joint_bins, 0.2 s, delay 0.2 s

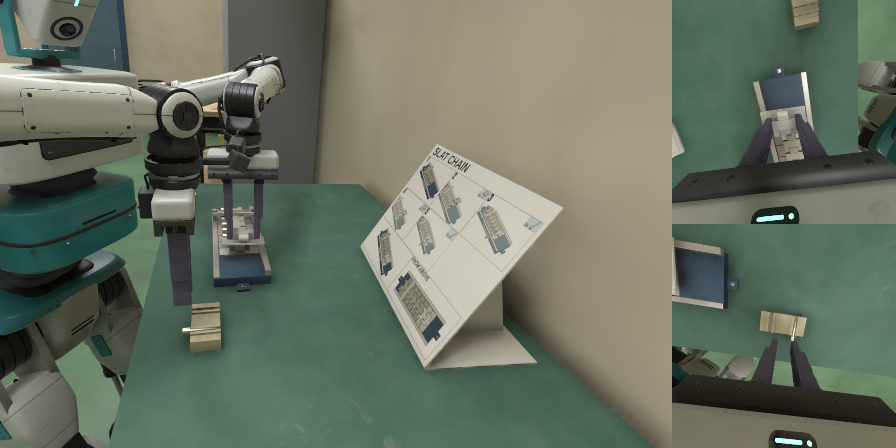R joints 110 39 -101 109 -75 86 -143, 419 -149 83, 0 1 -100, 52 -85 -1, 24. L joints 111 30 -101 110 -74 84 16, 396 92 79, 0 1 -100, -88 -47 -1, 41. Torso joints 349. Base. Camera 743 -598 418, -20 91 -37, 96 25 9

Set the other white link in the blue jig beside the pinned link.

126 129 127 129 126 127 128 49 126 127 127 128 126 126 130 63 128 128 128 128
